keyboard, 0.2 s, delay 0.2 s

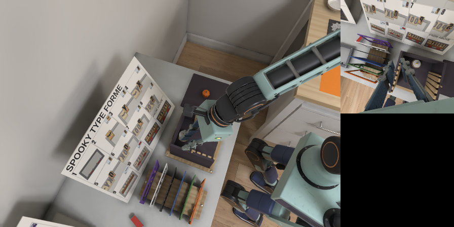R 45 701 214, -41 91 -9, -17 2 99, 20. Base. Camera 892, -1 91 40, 100 1 0

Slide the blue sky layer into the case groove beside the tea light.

> a4 f2 s19 k1 q8
